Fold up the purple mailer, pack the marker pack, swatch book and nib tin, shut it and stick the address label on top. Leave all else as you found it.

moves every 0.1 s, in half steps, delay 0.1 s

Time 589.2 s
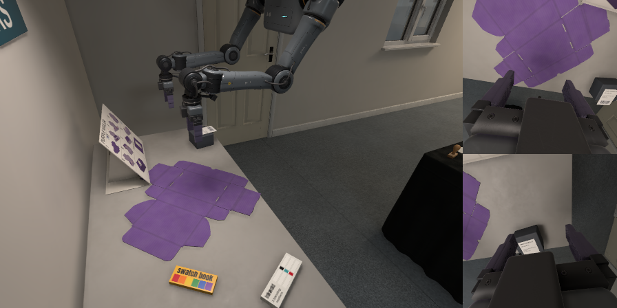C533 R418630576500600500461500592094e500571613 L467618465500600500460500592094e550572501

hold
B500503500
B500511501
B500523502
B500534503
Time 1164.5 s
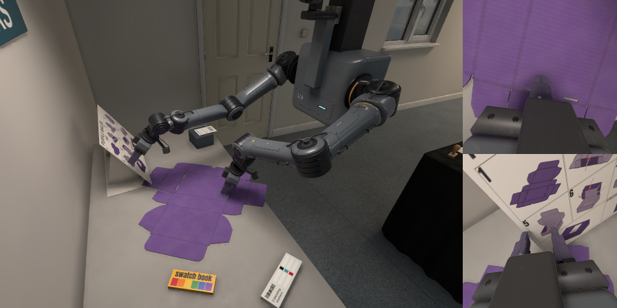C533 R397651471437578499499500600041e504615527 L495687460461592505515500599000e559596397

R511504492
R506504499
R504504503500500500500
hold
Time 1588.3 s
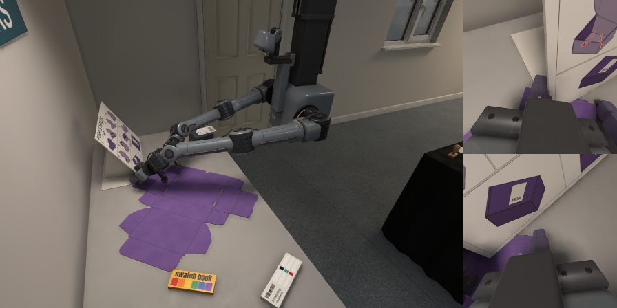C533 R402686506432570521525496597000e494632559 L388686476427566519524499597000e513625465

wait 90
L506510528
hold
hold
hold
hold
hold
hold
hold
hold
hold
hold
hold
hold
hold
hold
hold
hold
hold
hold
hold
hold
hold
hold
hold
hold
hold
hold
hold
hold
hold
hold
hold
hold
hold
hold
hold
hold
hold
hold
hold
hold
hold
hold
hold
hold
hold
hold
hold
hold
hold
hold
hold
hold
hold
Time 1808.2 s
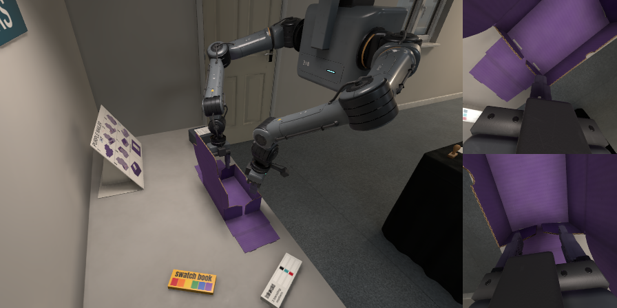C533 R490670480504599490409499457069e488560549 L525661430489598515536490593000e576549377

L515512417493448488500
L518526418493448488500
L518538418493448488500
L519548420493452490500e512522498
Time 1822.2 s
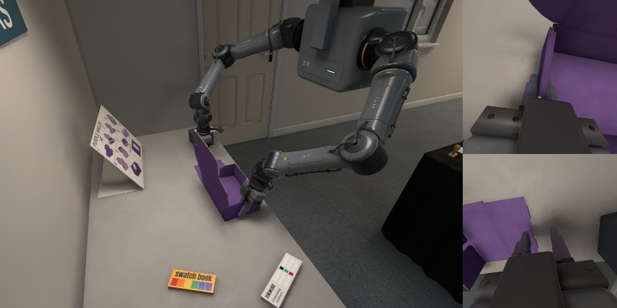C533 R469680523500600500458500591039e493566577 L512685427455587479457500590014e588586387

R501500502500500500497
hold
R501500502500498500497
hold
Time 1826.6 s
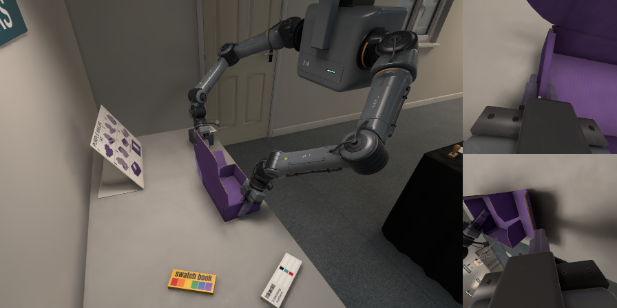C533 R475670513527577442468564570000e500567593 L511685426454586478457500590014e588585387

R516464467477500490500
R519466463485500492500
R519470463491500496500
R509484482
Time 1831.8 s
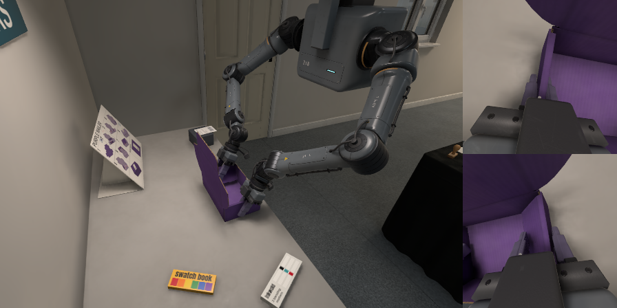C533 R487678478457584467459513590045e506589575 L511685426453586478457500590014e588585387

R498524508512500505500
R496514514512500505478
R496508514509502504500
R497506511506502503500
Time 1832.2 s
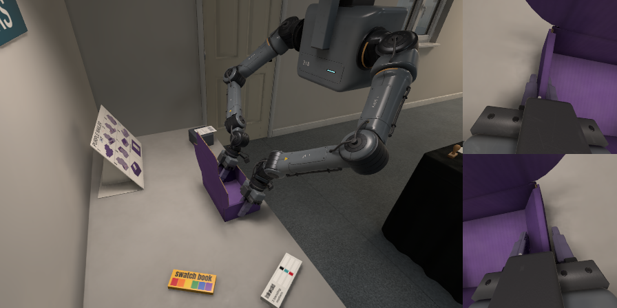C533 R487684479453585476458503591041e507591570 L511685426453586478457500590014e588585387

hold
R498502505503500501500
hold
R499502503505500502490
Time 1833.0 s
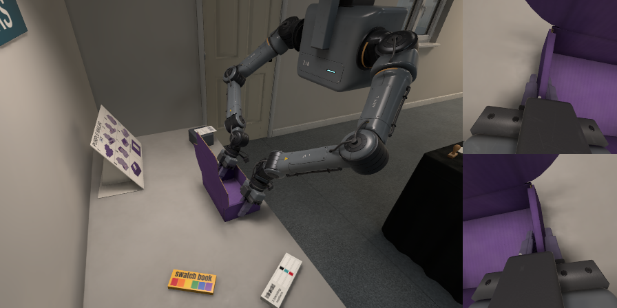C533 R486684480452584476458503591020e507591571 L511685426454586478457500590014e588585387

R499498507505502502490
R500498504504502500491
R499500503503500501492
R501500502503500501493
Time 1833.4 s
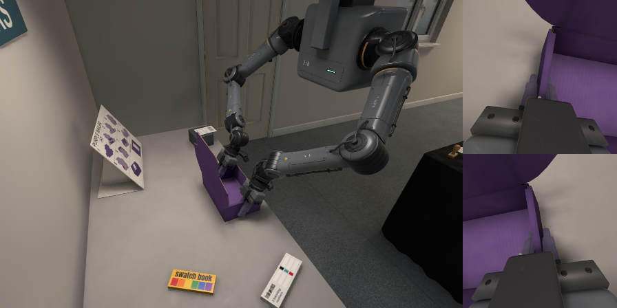C533 R486683481452585477458501591013e507591571 L511685426453586478457500591014e588585387

R500498500503500501493
R502500499500500500494
R502500499500500500494
R502500499500500500508
hold
R500502500
R500506500
R502510499
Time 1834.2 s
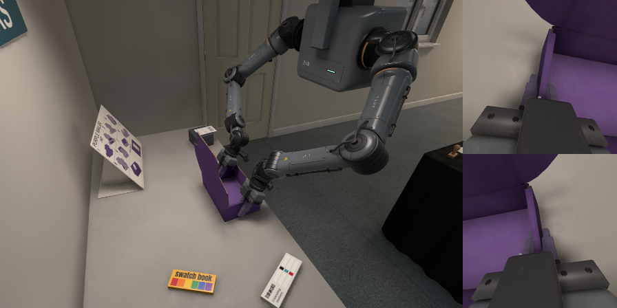C533 R486683481452585478458500591013e507591571 L511685426454586478457500590014e588585387

R502516499
R502522499
R503524501500500500508
R503526501e498502488
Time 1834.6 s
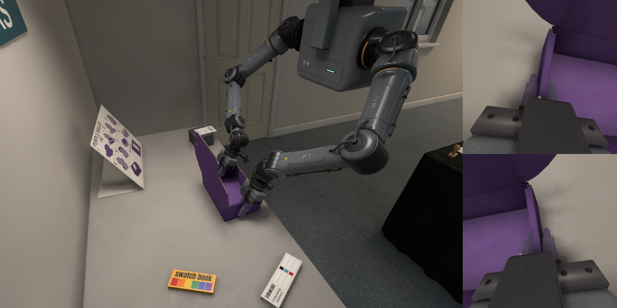C533 R485684481452585478458500591014e507592571 L511685426453586478457500590014e588585387

R500528500
R500530500
R500532500497500504500
R500532500
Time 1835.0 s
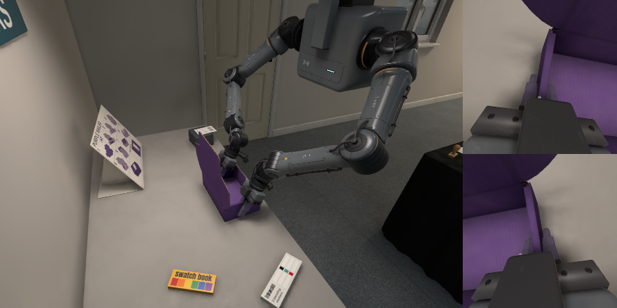C533 R486685481453586479458500591014e507592570 L511685426453586478457500590014e588585387

hold
hold
hold
hold
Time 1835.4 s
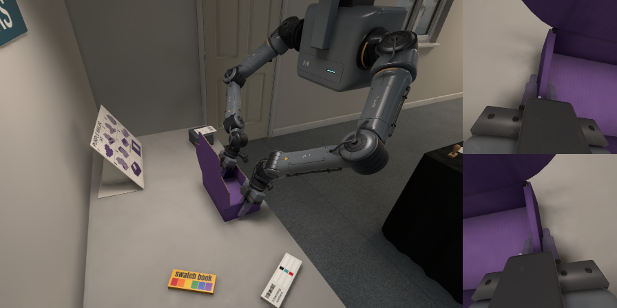C533 R486685481454586479458500591014e507592570 L511685426453586478457500590014e588585387

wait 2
R500524500
R500518500
R500512500
R499506498
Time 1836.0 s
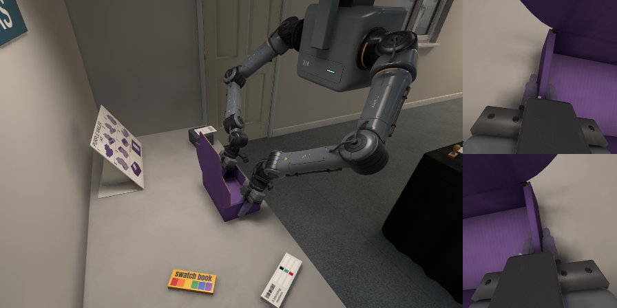C533 R486685481454586479458500591014e507592570 L511685426454586478457500590014e588585387

hold
hold
R500508500498500505518 L499512503498500505518
hold
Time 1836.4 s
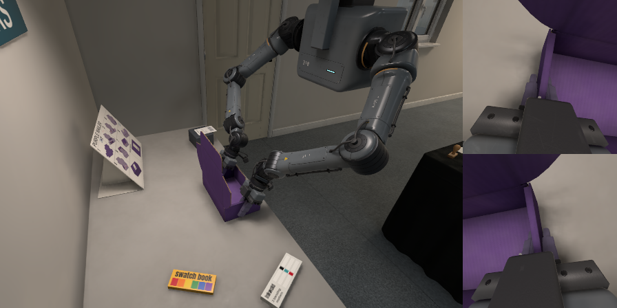C533 R486685481453586479458500591014e507592570 L511685426453586478457500590014e588585387

R500508500
hold
hold
L501512502
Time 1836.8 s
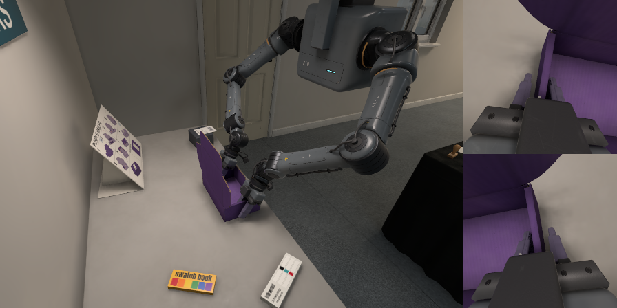C533 R486685481453585478458500591032e507592570 L511685426453586479458499591032e588585387

R501506502 L501508502
R501490502 L501490502
R501470502 L501468502e501486488
R500444500 L498438501e506478481
R496426500501500502540 L496416497498502501540e514476475
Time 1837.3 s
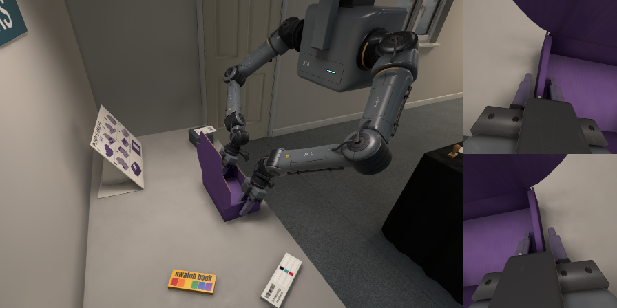C533 R486682481452585478458500591032e507591572 L512682427452585478458500591032e589584385

R496418502505492502540e496488518 L504408486495510496540e516472471
R497420506512482501540e495488512 L515414472489520492540e519464467
R491438516520470503540e491484509 L525448444485532488540e529454460
R488460529525458505540 L538486421480542483540e537446455
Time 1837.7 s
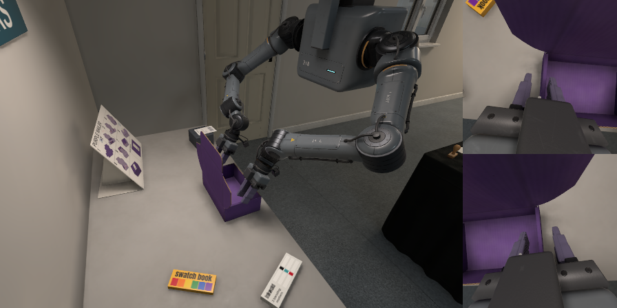C533 R485662482453586478449494586053e506589576 L514661422453585479468506595032e593577379

R486480537527454504533 L544506416478548480540
R485492540527454504500 L538510423479548482531
R482498539527454504500 L534510428480548483500
R483498536525454505500 L535510429479550482500
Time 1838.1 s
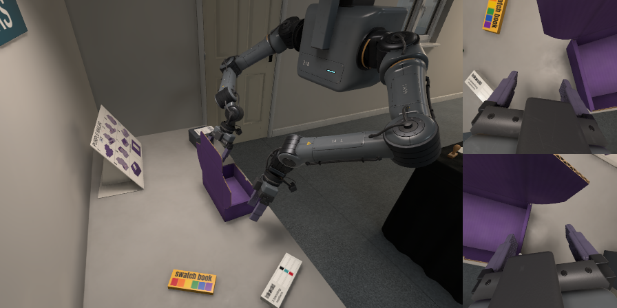C533 R482658491457588480424477561093e502582580 L522662404457588481505524597084e601566370

R486498534524454503500 L533508430481550481500e530464480
R486498537524454503500 L534508432482550483500e529464482
R486498537524454503500 L535510429483550484500e533468485
R486498537522454502500 L537510428483552484500
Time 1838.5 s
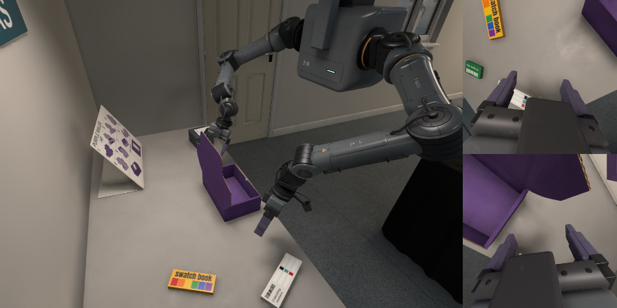C533 R479657499461591482409466524093e500575585 L530663389462591483545534583084e609559365

R484498538522452502500 L538512426483552484500
R483498541522452502500 L538512421485550485500
R483498541520456503500 L537514424486542487500
R483498541517460502500 L534512432488534490500
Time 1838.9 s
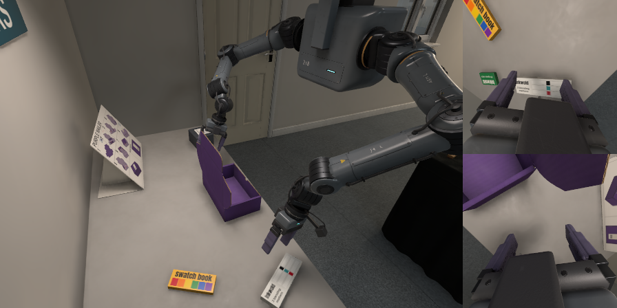C533 R475657507466593484408464485093e499569590 L538666372467593485576536555084e616553363

R486498537513468500500 L527512449494524492500
R487500532509476500500 L518508466495514496500e504492498
R491500518505488502500 L509506482497508499500
R498500505503496501500 L502502495
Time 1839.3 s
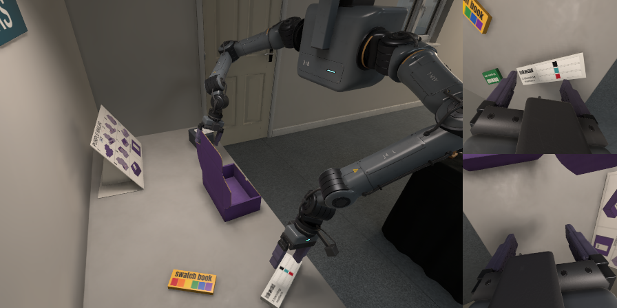C533 R472656515469594485414466461093e500565595 L543668362469594486585534539084e620551362

hold
hold
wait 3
L497500499
hold
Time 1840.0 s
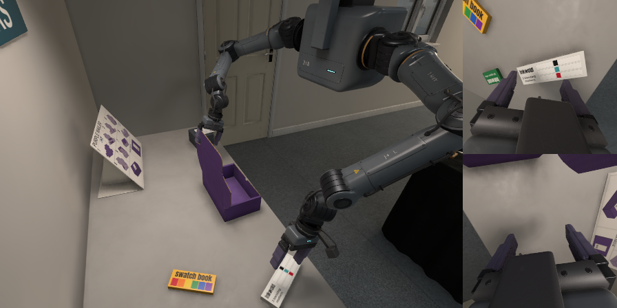C533 R472656515469594486415466460093e500565595 L543668361468594486585535539084e620551362

hold
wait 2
L503500501 B500500499
L504500500500498500500 B500501498
L506500499 B499501496
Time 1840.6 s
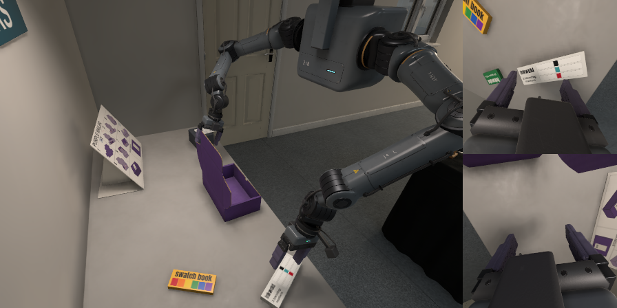C533 R472656515469594486415466461093e500565595 L543668361468594486585535539084e620551362

L509500495500498500500 B499501495
L510500497 B500501494
L512500496500496500500 B500502493
R497500499 L513500495 B499502492
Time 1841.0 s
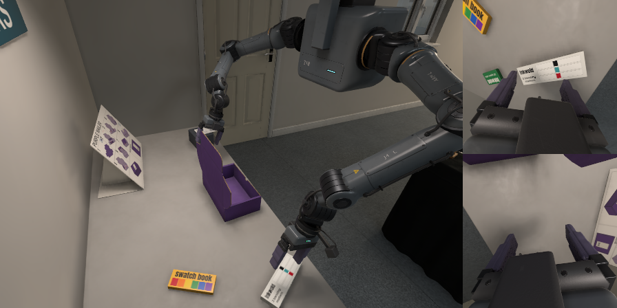C533 R473656517469594486414466462093e502565597 L543668362468594486585535539084e620551362

L516500496500496500500 B499503491
L519502497502496499500 B499503490
L517500493500496500500 B499503489
L520500494500494500500 B499503488
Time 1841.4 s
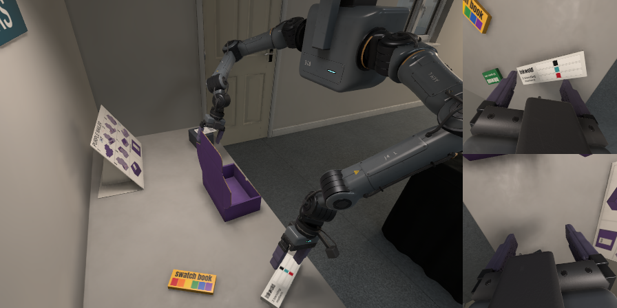C533 R474656520468594487413466465093e505565599 L543668361469594486585534539084e619551360

L522500495500494500500 B499503487
L523500492500494500500 B499504485
L525500491500494500500 B499504484
L528500492500494500500 B499504484
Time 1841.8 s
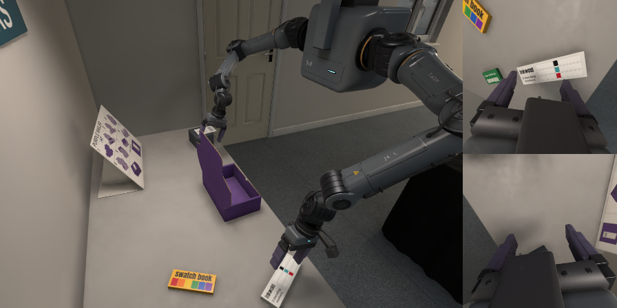C533 R476656524468594489412466468093e510565602 L543668361468594486585534540084e618550358

L528500492500494500500 B498504483
L528500492500494500500 B498505482
L532500492500492500500 B498505481
L533502489500492500500 B499505481
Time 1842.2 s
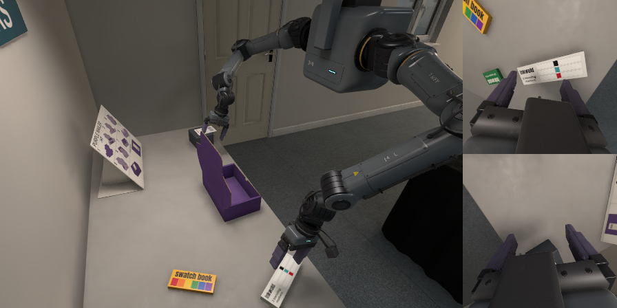C533 R479656530467594490410466473093e517565605 L543668361468594486585535539084e617549356

L533500489500492500500 B499505480
L532500492500492500500 B498505479
L534500491500492500500 B498506479
L538502491500492500500 B498506478
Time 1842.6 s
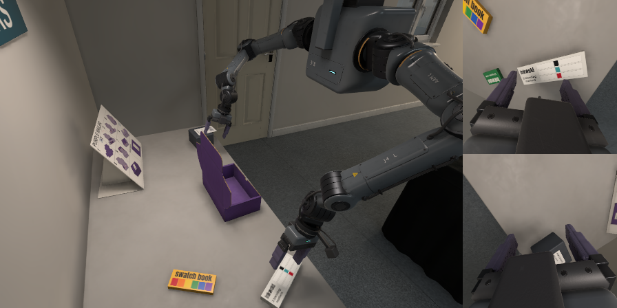C533 R482656536467594492408466479093e525565609 L543668362468594486585535539084e615548353

L536500488500490500500 B498506478
L536500490500490500500 B498506477
L537500489500490500500 B498506477
L539500488500490500500 B498506476
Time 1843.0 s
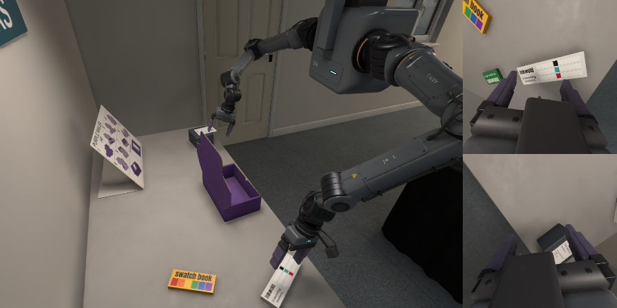C533 R486656542466594495407466485093e534565612 L543668361468594486585535540084e613547350

L540500490500492500500 B498506476
L539500488500492500500 B498506476
L539500488500490500500 B498506476
L540500490500490500500 B498506476
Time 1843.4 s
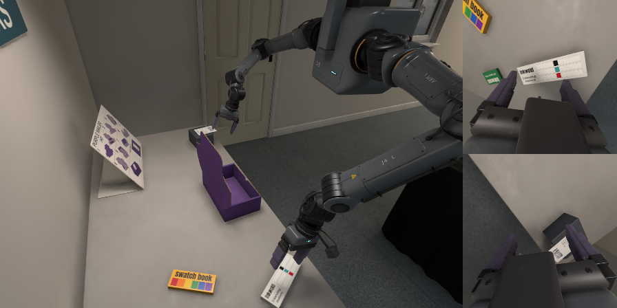C533 R492656549466594497406466492093e544565615 L543668361468594486585535539084e610545348

L539500488500490500500 B498507476
L539500488500490500500 B498507475
L541500487500490500500 B498506475
L540502490500490500500 B499506476
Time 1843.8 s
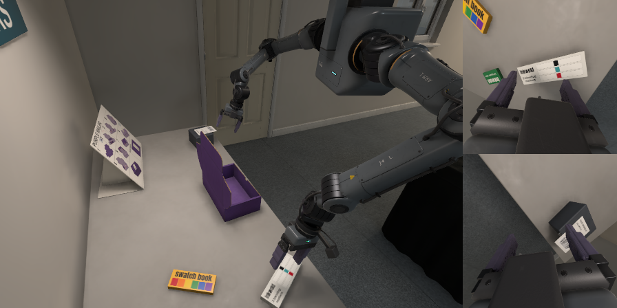C533 R497656556466594500406466500093e555565617 L543668361468594486585535539084e606543345

L538502491500490500500 B499506476
L537500489500492500500 B498506476
L539498488500492500500 B498506476
L539500488499490498500 B498506477
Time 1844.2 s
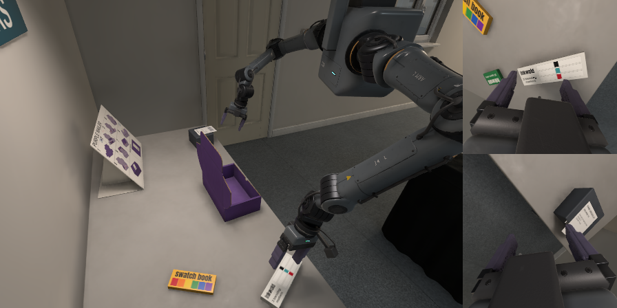C533 R503656562466594503406466507093e565565619 L543668362468594486585535539084e601541343

L536500490500490500500 B498506477
L536500490500492500500e528492501 B498506478
Re496494500 L537500489500492500500 B498506478
L534500491500492500500 B498506479
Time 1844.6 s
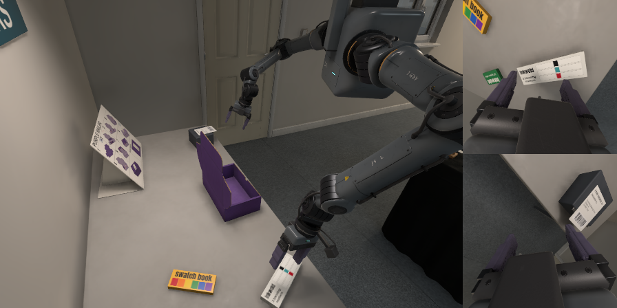C533 R510656567466594505407466513093e576565619 L543668361469594486585534539084e596539341

L534500491500492500500 B498505479
L533500489500492500500 B498505480
L531502490500492500500 B499505481
L529500491500492500500 B499505481
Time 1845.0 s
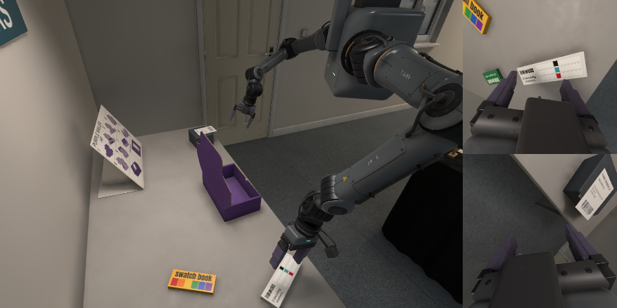C533 R515656571467594507408466519093e584564619 L543668361469594486585534539084e592537340

L528500492500492500500 B499505482
L528500492500494500500 B498504483
L528500492500494500500 B498504484
L526500493500494500500 B499504485
